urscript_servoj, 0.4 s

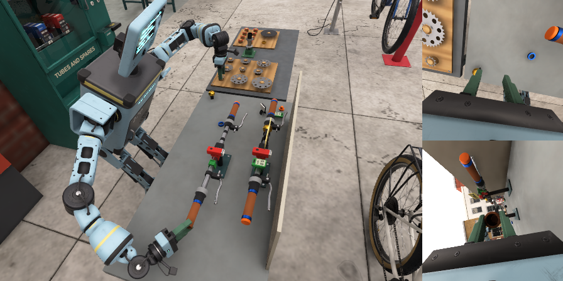R joints 90 72 -88 56 12 77 -25, 549 -490 130, 51 86 0, -1 0 -100, 30. L joints 153 71 -111 114 -75 96 42, 430 377 221, 0 -1 -100, 1 -100 1, 46. Torso joints 389. Base. Camera 801 -831 987, -25 65 -72, 95 30 -6
servoj([1.5734, 1.2536, -1.5320, 0.9857, 0.2168, 1.3523, -0.4364]) # right
rq_move(185) # right
servoj([2.6703, 1.2473, -1.9404, 1.9917, -1.3149, 1.6784, 0.7348]) # left
rq_move(148) # left
set_torso([0.389])
set_base([0.000, 0.000, 0.0000])

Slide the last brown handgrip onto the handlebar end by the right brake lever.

servoj([1.5640, 1.2670, -1.5239, 1.0488, 0.2250, 1.3074, -0.4535]) # right
rq_move(255) # right
set_base([0.000, 0.000, 0.0001])
